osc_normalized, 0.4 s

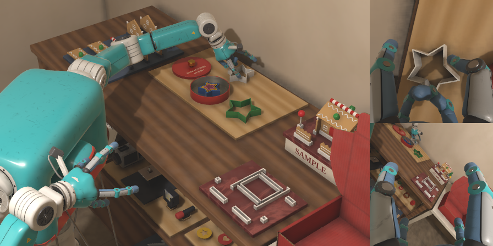R 310 -175 323, 32 91 -28, 94 -34 -5, 126, tips 0 -73 123, 72 0 123, 0 72 123, -72 0 123. L 358 785 46, 46 19 -87, 37 -93 0, 70, tips 0 41 123, 73 0 123, 0 -42 124, 17 0 79. Camera 813 -1088 1204, -27 76 -59, 95 31 -3

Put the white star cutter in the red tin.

[0.000, 0.000, 0.000, 0.000, 0.000, 0.000, -1.00, 0.000, 0.000, 0.000, 0.000, 0.000, 0.000, 0.000, 0.000, 0.000, 0.000, 0.000, 0.000, 0.003, -0.001, -0.076, 0.005, -0.004, 0.007, -0.11, 0.000, 0.000, 0.000, 0.000, 0.000, 0.000, 0.000, 0.000, 0.000, 0.000, 0.000, 0.000]
